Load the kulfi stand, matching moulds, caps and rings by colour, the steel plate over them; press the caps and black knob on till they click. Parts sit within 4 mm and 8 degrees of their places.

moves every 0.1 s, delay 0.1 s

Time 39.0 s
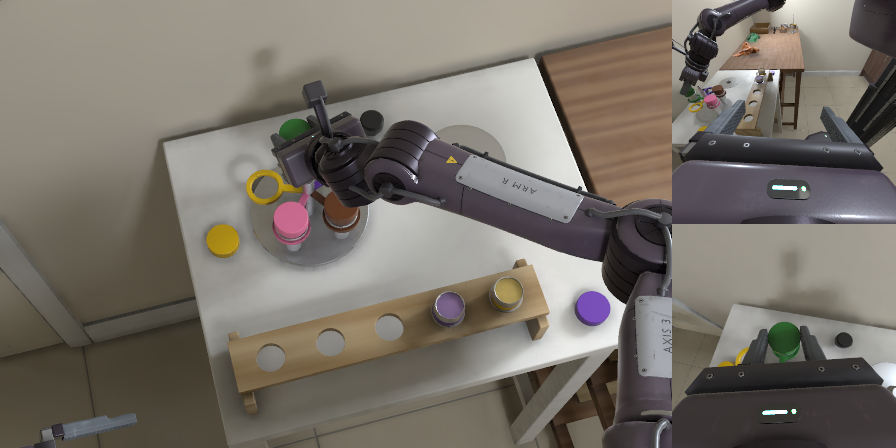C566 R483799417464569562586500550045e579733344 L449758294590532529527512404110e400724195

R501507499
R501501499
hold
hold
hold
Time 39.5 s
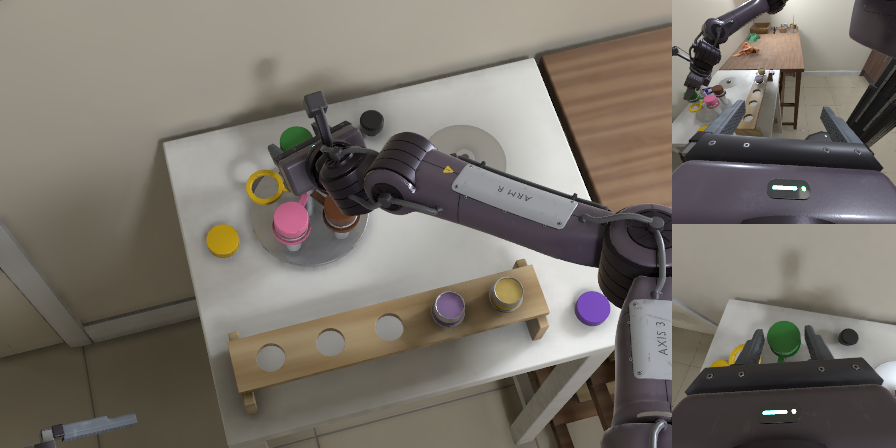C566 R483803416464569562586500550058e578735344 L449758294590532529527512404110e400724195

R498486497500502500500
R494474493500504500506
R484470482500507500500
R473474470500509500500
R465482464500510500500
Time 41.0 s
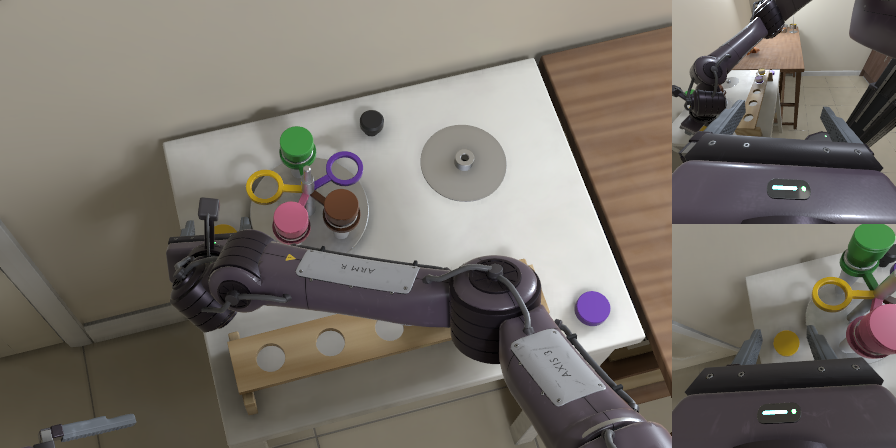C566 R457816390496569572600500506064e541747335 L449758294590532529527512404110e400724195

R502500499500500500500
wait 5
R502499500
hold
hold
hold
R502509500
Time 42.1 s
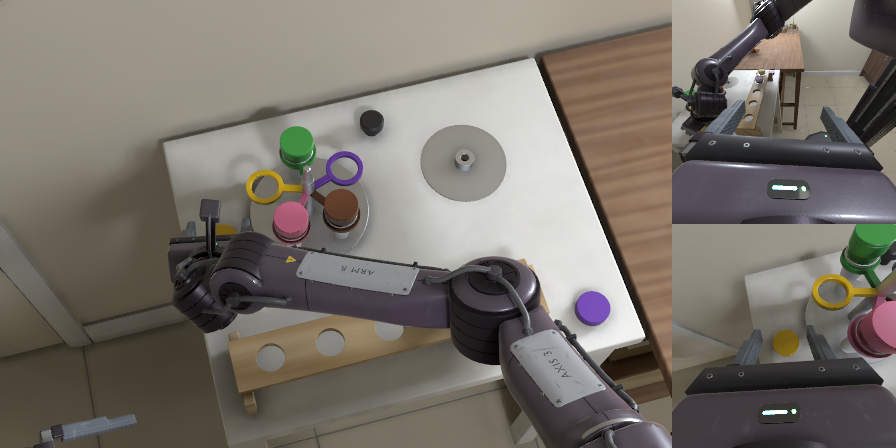C566 R457817390496569572600500506064e540748335 L449758294590532529527512404110e400724195

R503518500500501500500
R502521500
R502517500500500501461
R502510499
R502504499500500500500
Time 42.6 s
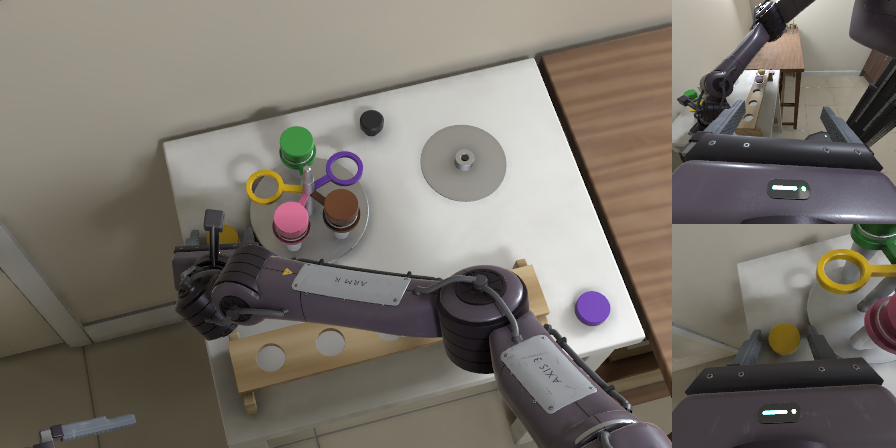C566 R457826390496569572600500506064e538749333 L449758294590532529527512404110e400724195

hold
hold
hold
hold
hold
R502486500500498500500
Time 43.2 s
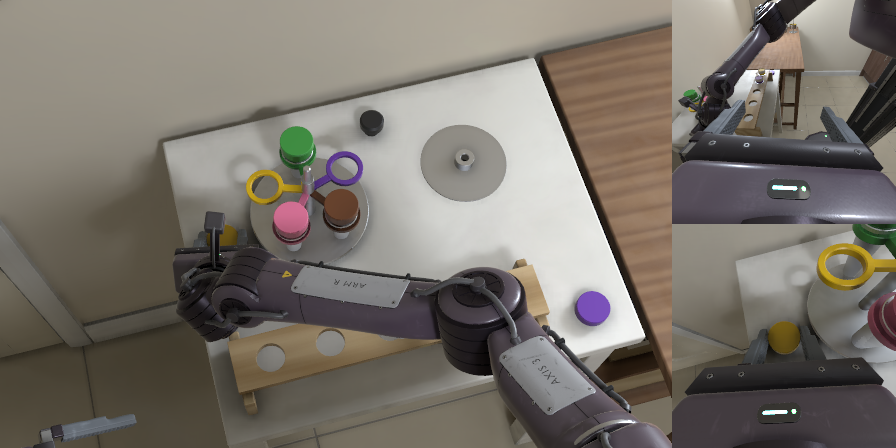C566 R457826390496569572600500505045e538749332 L449758294590532529527512404110e400724195

R502472500500495500500
R504459499500492500500
R508452497500490500500
R512448496500489500500
R517449495500488500500
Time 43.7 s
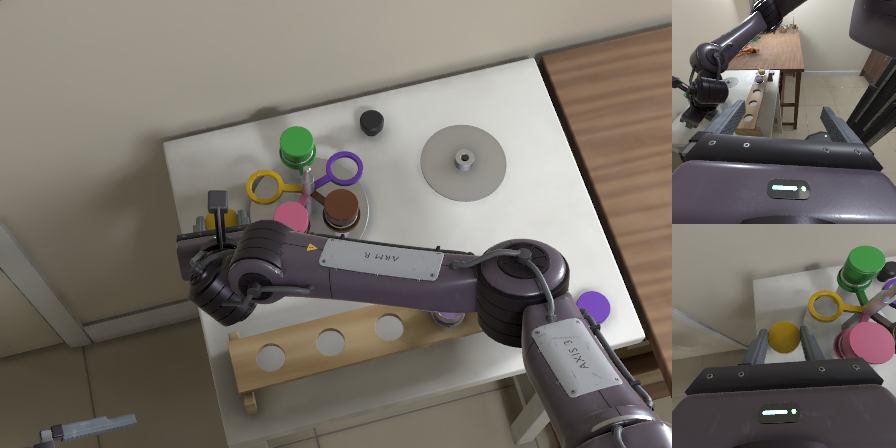C566 R459807389486569571598500519045e548745339 L449758294590532529527512404110e400724195

R525454493499487500500
R532460491499486500500
R539470488500486500500
R545479487500487500500
R549489486500487500500
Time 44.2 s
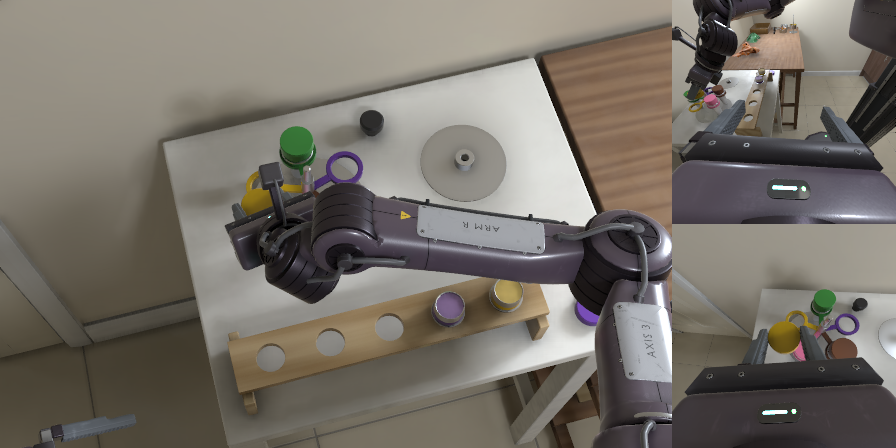C566 R475786384469569565590500543045e572738344 L449758294590532529527512404110e400724195

R551497485499488500500
R551503484499489500500
R550506484500490500500
R550508484500490500500
R550508484500490500500
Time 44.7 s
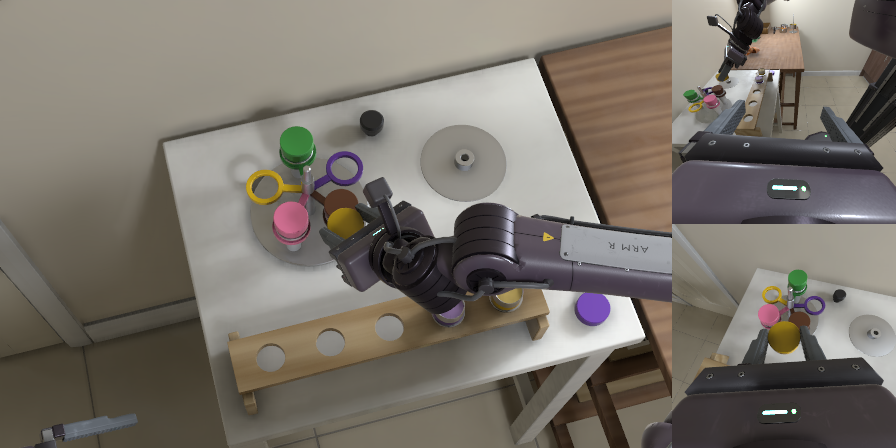C566 R503786376456569557579500561045e607727334 L450758294590532529527512404110e400724195

R550508485500490500500
R551508485500490500500
R550507486500490500500
R550508485500490500500
R550508485500490500500
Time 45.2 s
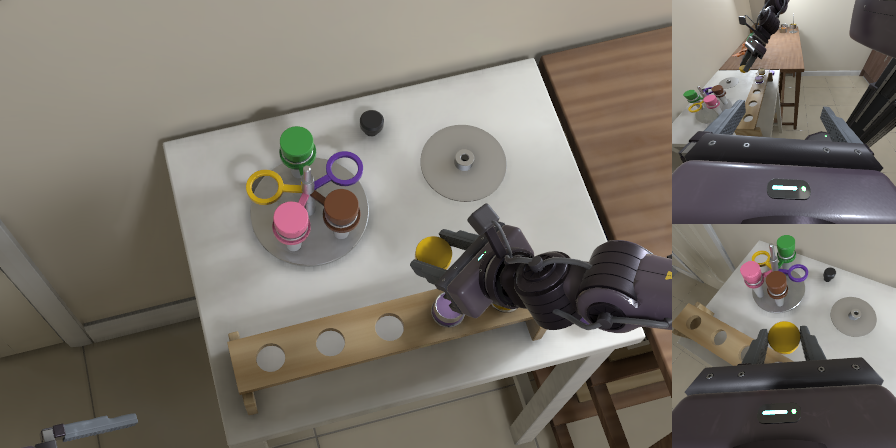C566 R530791368446570548566500575045e629707314 L450758294590532529527512404110e400724196

R549508485500491500500e509472471
R541508487500492500500
R531507490500493500500
R519507494500496500500
R507506497
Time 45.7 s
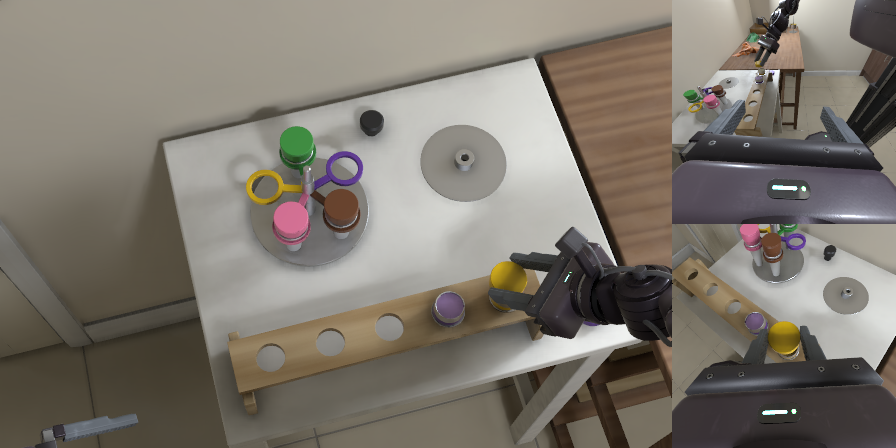C566 R552795362440570539554500584045e633692300 L450758294590532529527512404110e400724196

R501504498
R500501499
hold
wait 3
R499499499
hold
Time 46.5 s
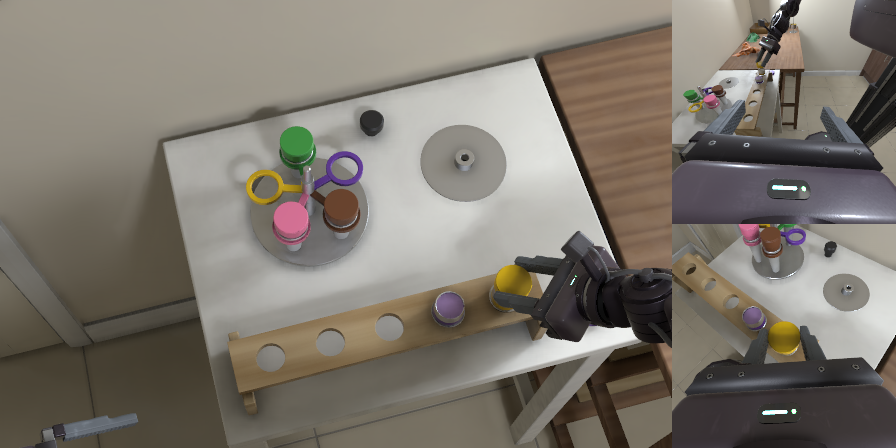C566 R553797362440570539554500584045e633692300 L450758294590532529527512404110e400724196

R499499499
hold
hold
hold
R501507499
R501513500
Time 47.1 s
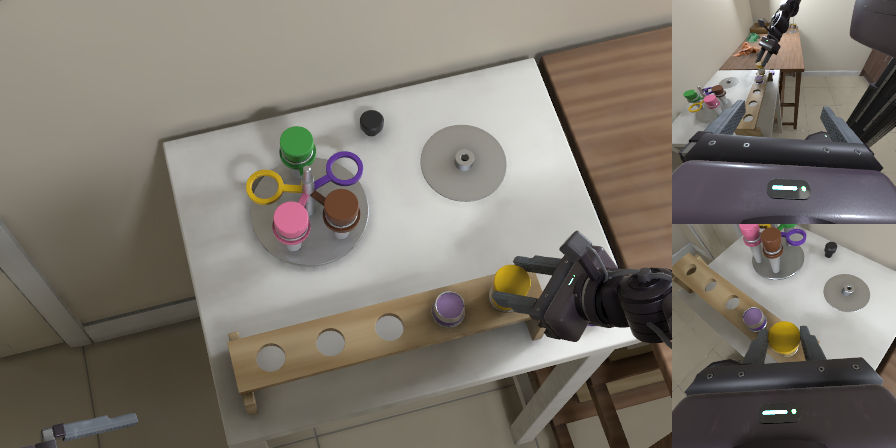C566 R552797362440570539554500584045e633692300 L450758294590532529527512404110e400724196

R501513500
R500511499
R500511498
R501512498
R501513498
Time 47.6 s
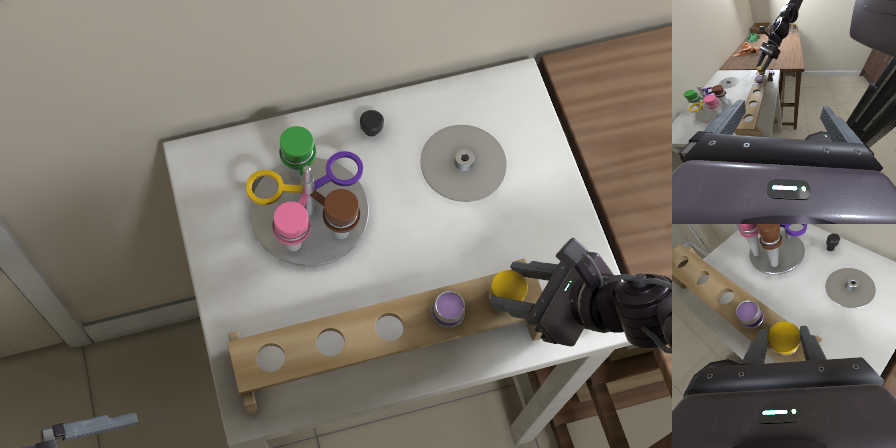C566 R552803362440570539554500584045e632696304 L450758294590532529527512404110e400724196

R502512497
R503513497
hold
hold
R502500498
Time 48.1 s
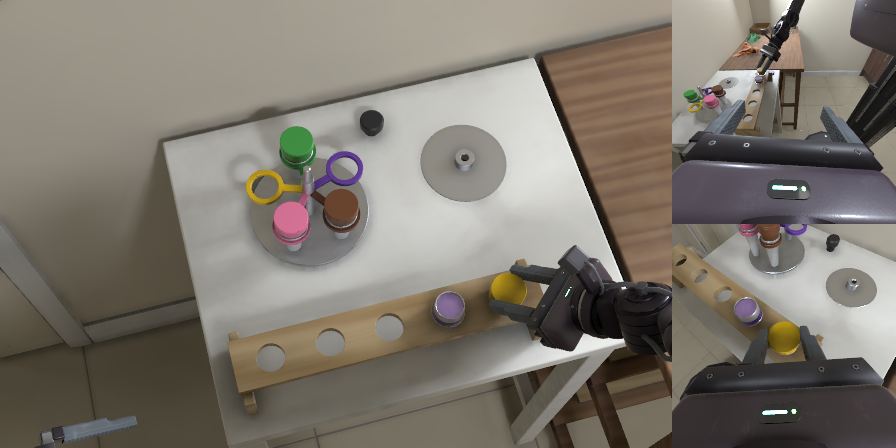C566 R552805362438567540554499584045e632698306 L449758294590532529527512404110e400724196

R501486499
R499464500499499499500
R497448499e505476471
R491446501500498500500e504482474
R482449506e502491485
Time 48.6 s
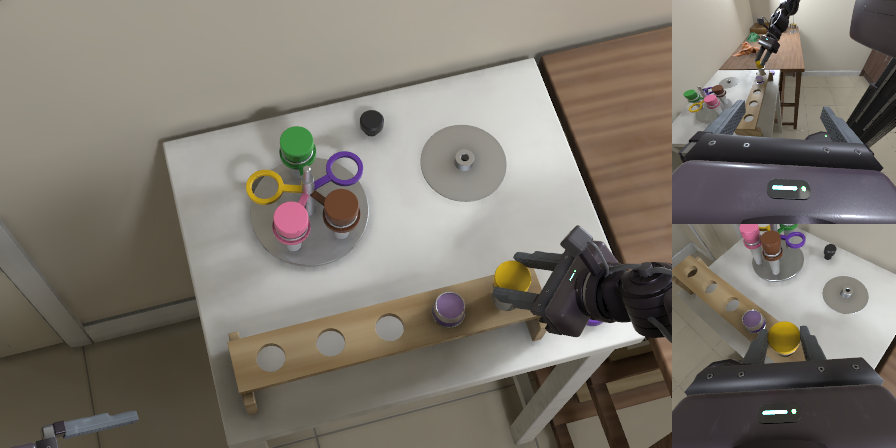C566 R552792363439570538554500584045e633690298 L450758295590532529527512404110e400724196

R472457513500498500500
R465464518501497500500
R460471520500497500500
R457476520500498501500
R455482521501498501500
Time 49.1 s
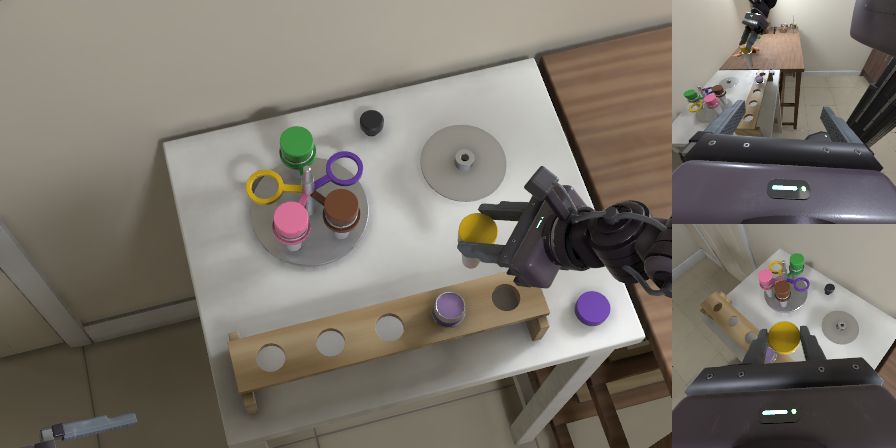C566 R536770370438570535549500587045e633692300 L449758295590532529527512404110e400724196

R454486521501498500500
R453490522500498500500
R453492523
R452495522501498500500
R452497521501498500500e453534538
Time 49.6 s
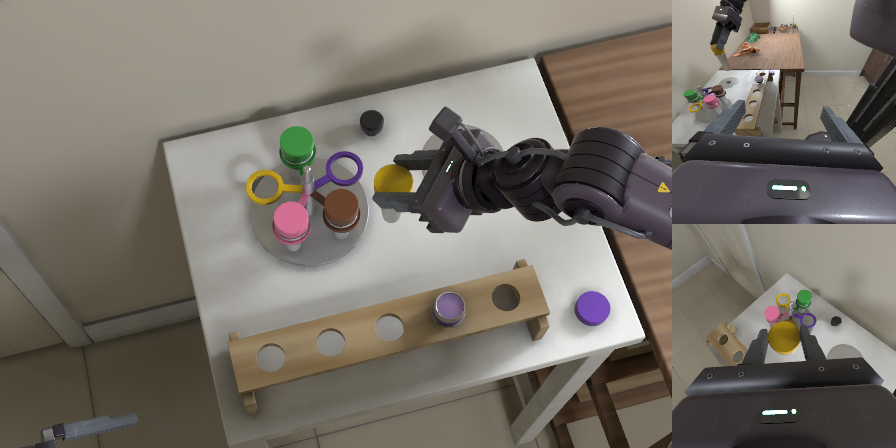C566 R511764383436570533546500589045e621715324 L450758294590532529527512404110e400724196

R452498521500498500500e452525533
R452499521
R453502521501498500500
R455504521501498501500
R464508517
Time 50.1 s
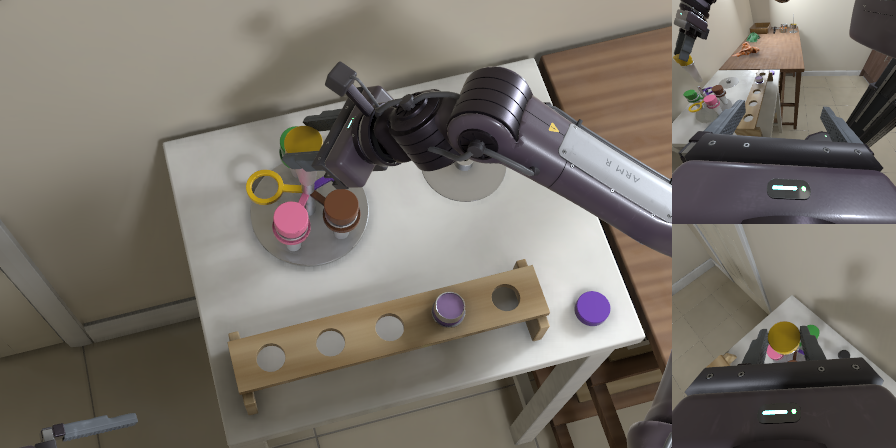C566 R484764395435570531543500590045e595728341 L450758294590532529527512404110e400724195

R474510512500499500500
R487509506
R496506502
hold
hold
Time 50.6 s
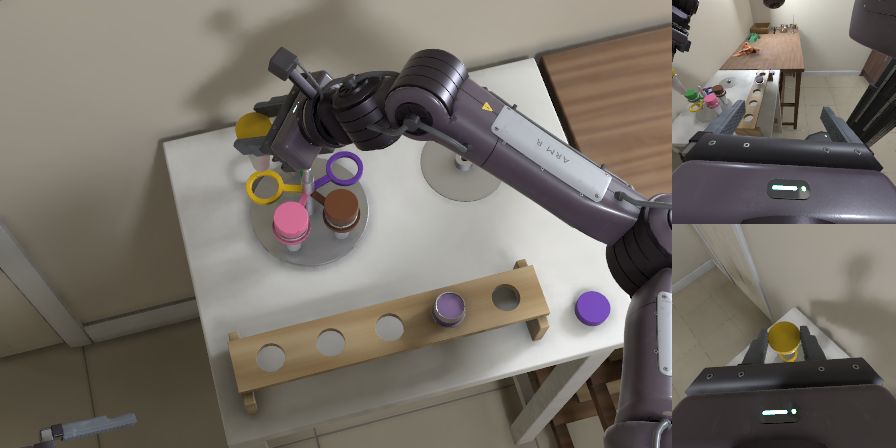C566 R471769401435570529541500591045e582731345 L449758294590532529527512404110e400724195

hold
hold
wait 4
R502499499
hold
hold
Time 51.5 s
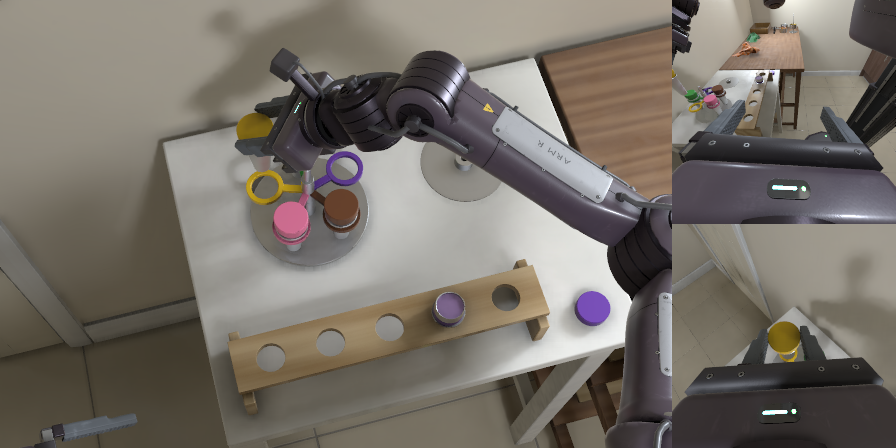C566 R472769402435570529541500591045e582731344 L449758294590532529527512404110e400724195

hold
R501510499
R500523499
R500535499500499501500
R501540500
R501542500
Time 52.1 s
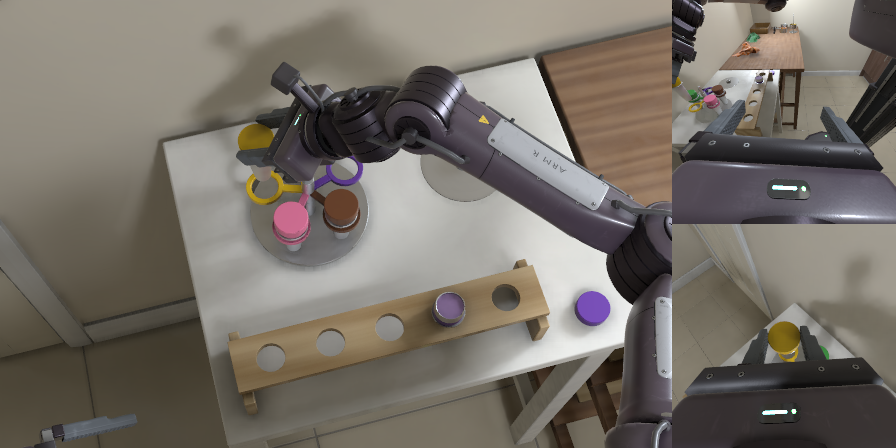C566 R471778402434570529541500591045e582734343 L449758294590532529527512404110e400724195

R501541499
R501534499
R501527498
R501520499
R501513499501500500513
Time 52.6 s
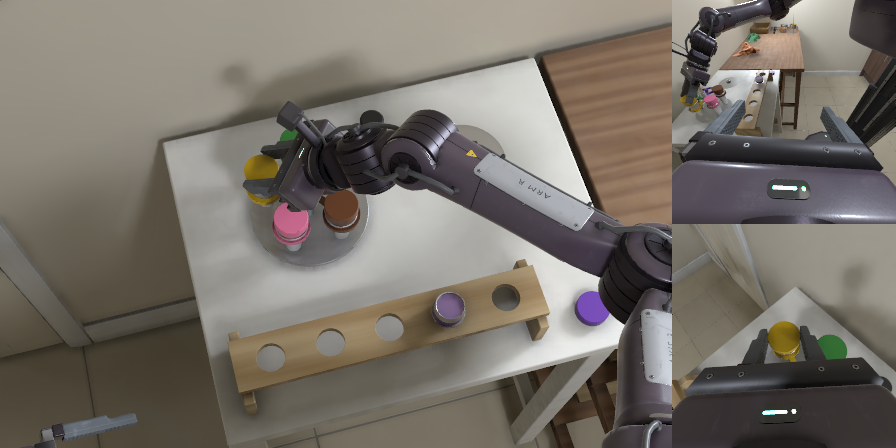C566 R471799402434569529540501592045e581741341 L449758294590532529527512404110e400724195

R501507499
hold
hold
hold
hold
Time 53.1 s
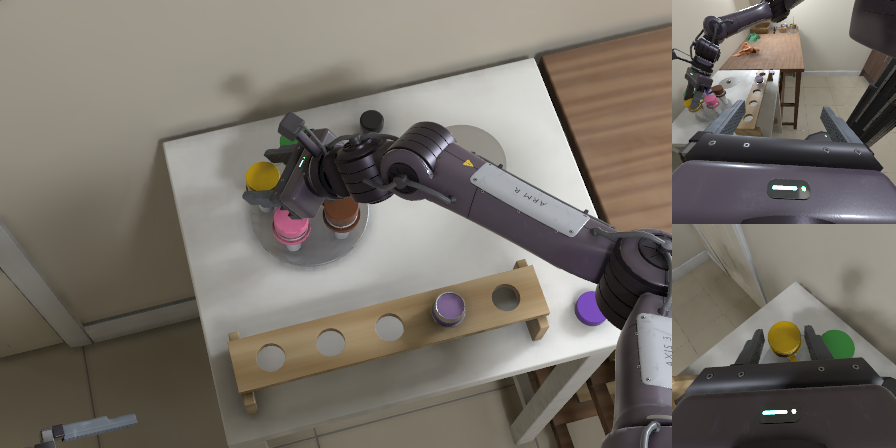C566 R471803402434569529540500592058e580743340 L449758294590532529527512404110e400724195

hold
hold
R503486498500502500500
R507473497500504500500
R521467493500507501500
R535469488500509501500
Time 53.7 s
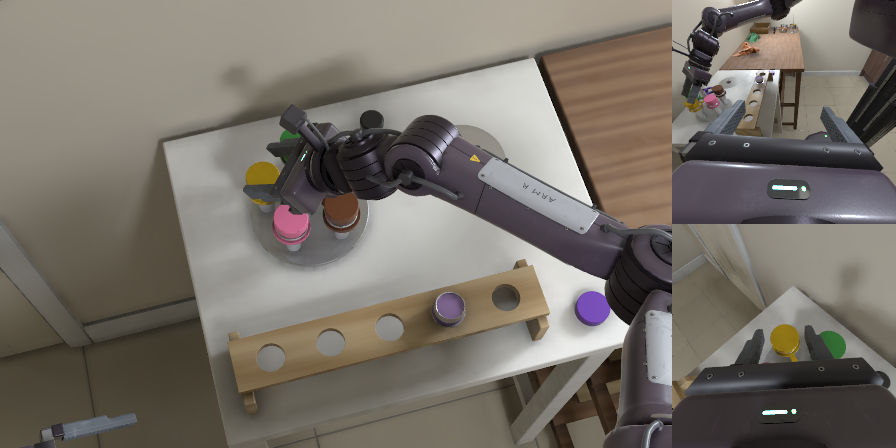C566 R473796401435569532544500590058e583741341 L449758294590532529527512404110e400724195

R546476485501510501500
R551486483501510501506
R552495482500509501500
R552500482500508501500
R552502482500508501500
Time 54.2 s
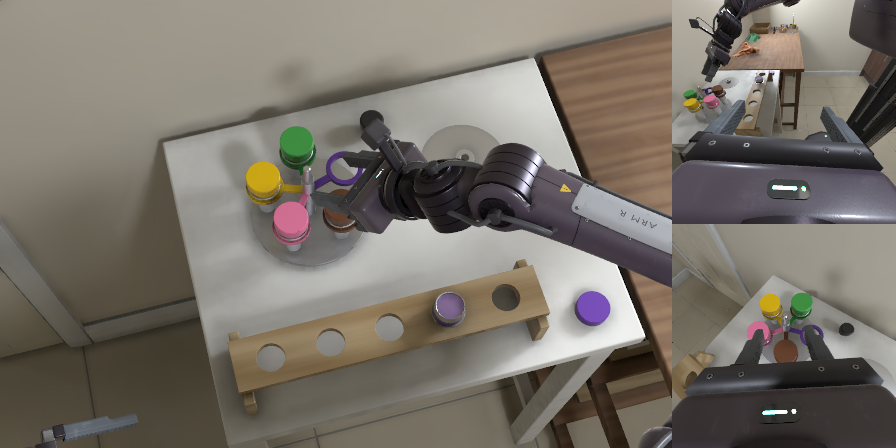C566 R499787392441568544560500580058e607732333 L450758294590532529527512404110e400724195

R552504482501508500500
R552507481501508500500
R551508481500508501500
R551509482500507501500
R551511482501507500500
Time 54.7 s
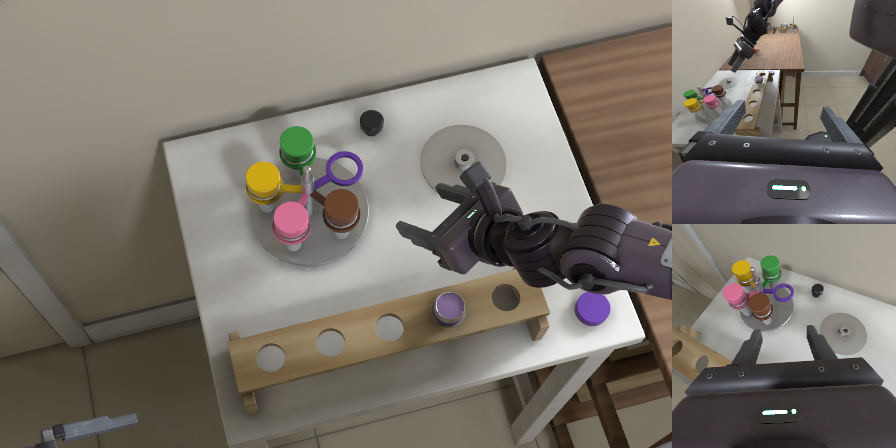C566 R528790383448567553571500570064e625711319 L450758294590532529527512404110e400724196

R551512482501507500500
R551512482501507501500
R551512482501507501500
R551513483501507500500e501484490
R549515483500507500500
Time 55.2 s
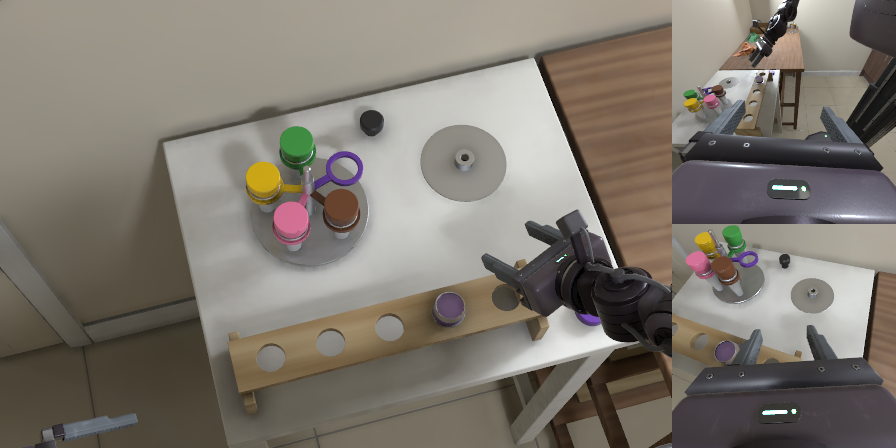C566 R556797373455566560580500560064e628692310 L450758294590532529527512404110e400724196

R549518483501507501500
R548522483501508501500
R544525484501508500500
R534527488501507500500
R523526492501505500500
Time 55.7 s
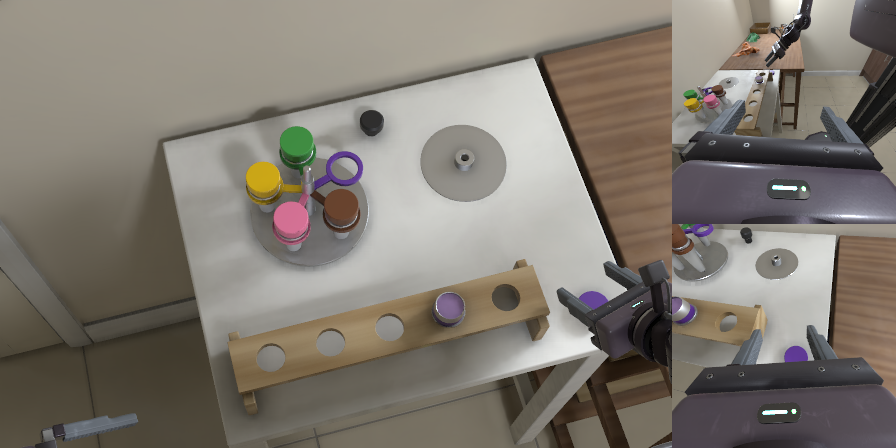C566 R582809365463565567588500548064e629692309 L450758294590532529527512404110e400724196

R511519495500503500500
R503510497500502500500
R500504499
hold
hold
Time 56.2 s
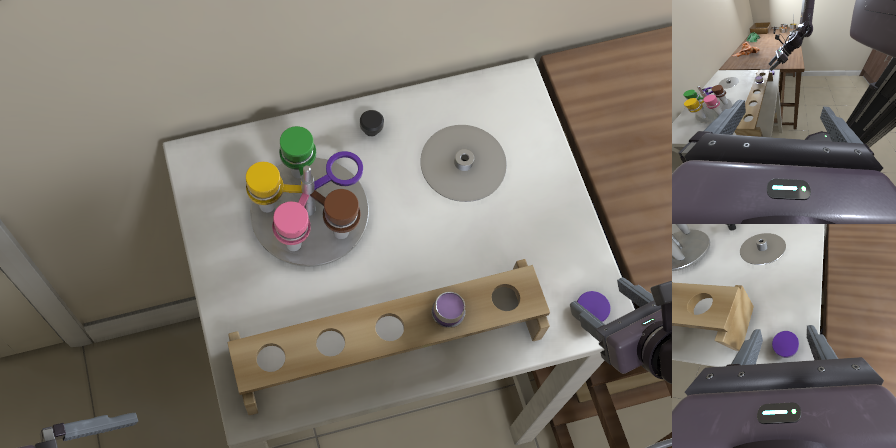C566 R586817364466564569590500544064e629700312 L450758294590532529527512404110e400724196

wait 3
R499498500
hold
R499499499
hold
hold
R500509499
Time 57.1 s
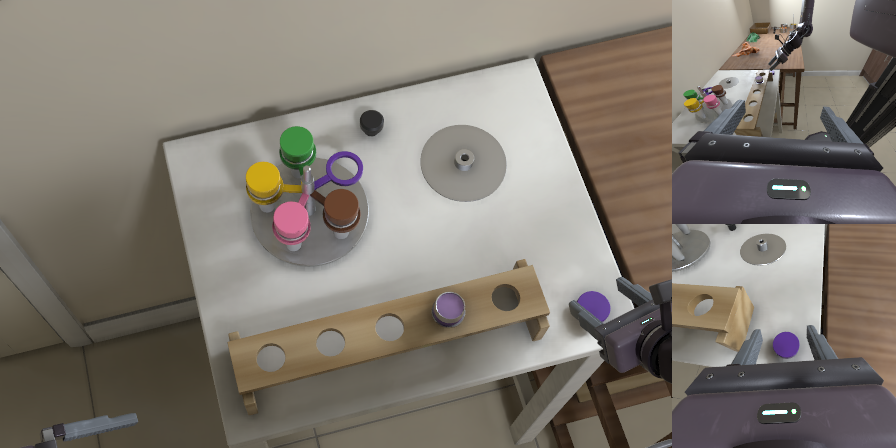C566 R585816364466564569590500544064e629700312 L450758294590532529527512404110e400724196

R501519499
R501521499
R500518499500500500461
R500511498
R500504498
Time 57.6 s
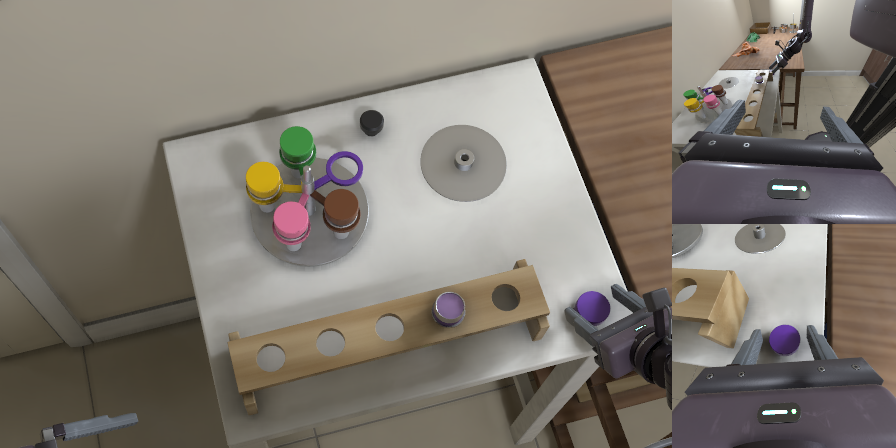C566 R586825364466564569590500544064e628708315 L450758294590532529527512404110e400724196

hold
hold
hold
hold
hold
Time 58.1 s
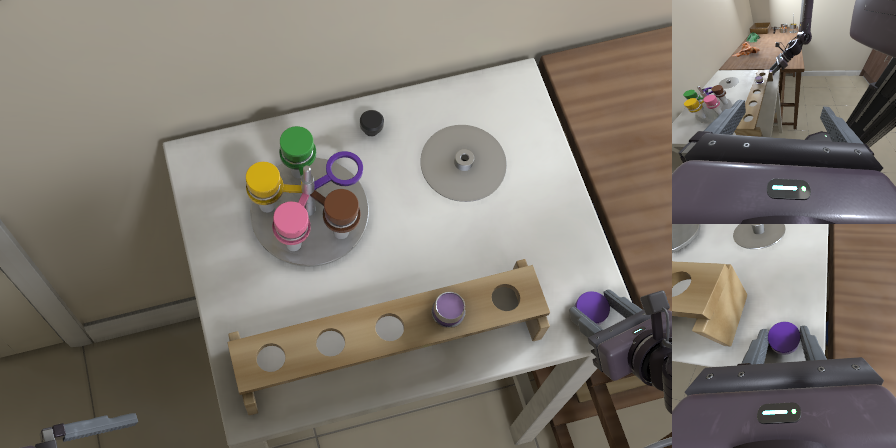C566 R586826364466564569590500544045e628709315 L450758294590532529527512404110e400724196

hold
R499488498500497500500
R497475498500493500500
R491464498500488500500
R481458497500484500500
R472461495500483500500
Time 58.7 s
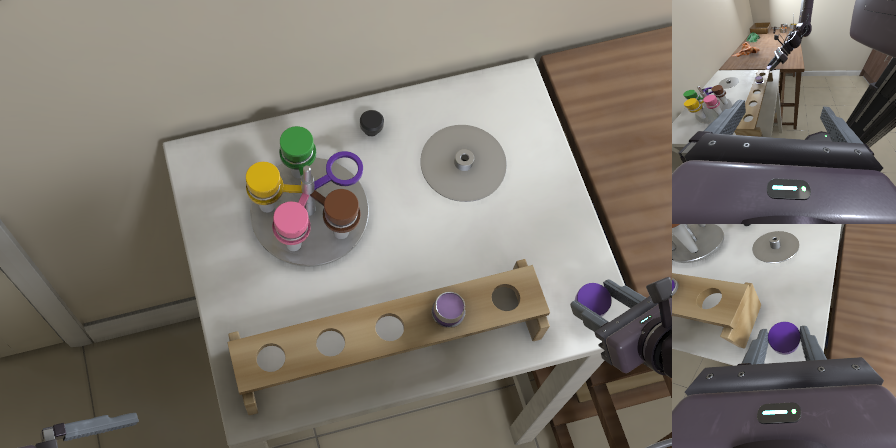C566 R583814363457565563583500556045e629699313 L450758294590532529527512404110e400724196

R465467494500483500500
R460473494500482501500
R455478493500482501500
R452482492500483500500e501498496
R450486492500483500500e502505500
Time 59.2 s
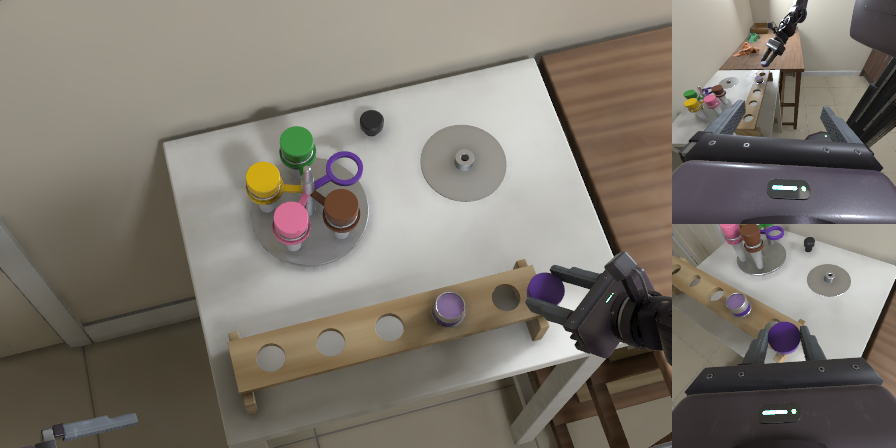C566 R561799360439564546560500580045e627685308 L450758294590532529527512404110e400724196

R449489492500484500500
R451493492500485500500
R459496494500488500500
R470498495500491500500
R483501497500495500500
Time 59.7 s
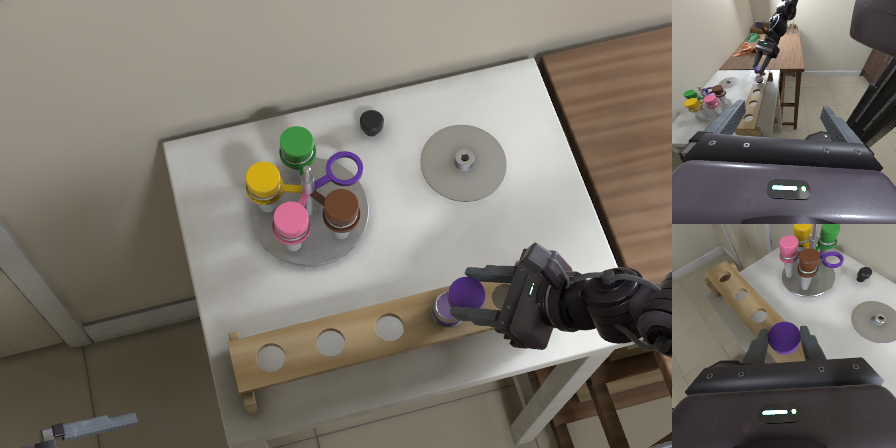C566 R536795357429565528537500593045e628691311 L450758294590532529527512404110e400724196

R494503498
R499503499
hold
R500499499500499500500
hold
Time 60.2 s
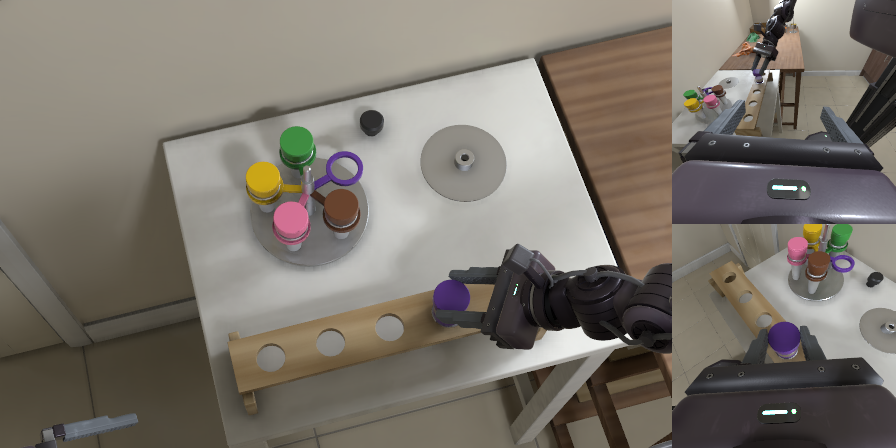C566 R533796356428565526534500594045e628695313 L450758294590532529527512404110e400724196

R501499499
R501501499
R501507499
R501512498501501501500
R501513499
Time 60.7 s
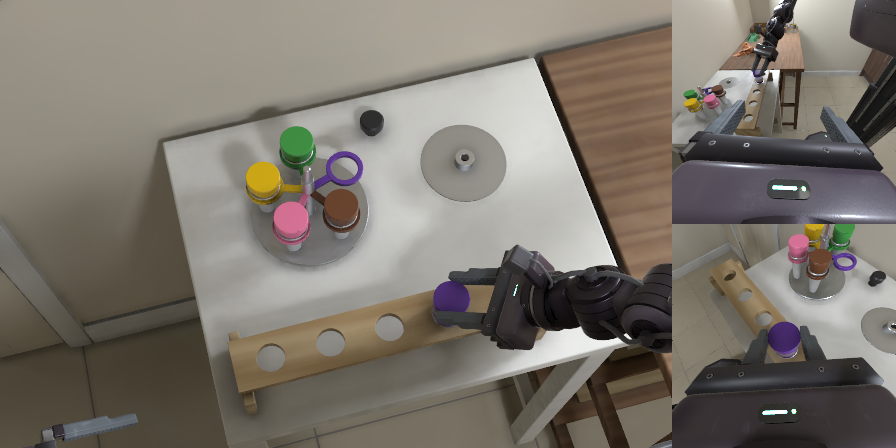C566 R533798356428564525533500594045e628696313 L450758294590532529527512404110e400724196

R501511499
R501511499
R501512499
R502512498
R503512497
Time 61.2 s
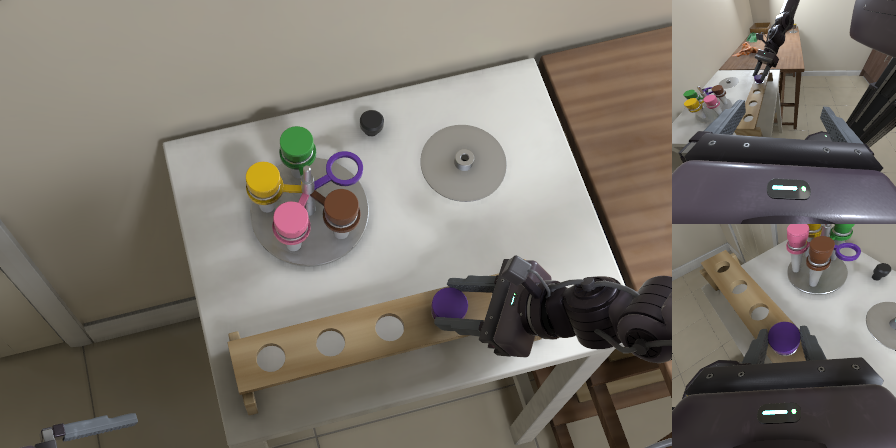C566 R533804357427563527534499594045e627702315 L450758294590532529527512404110e400724196

R503512497
R503512497
hold
hold
R502501498
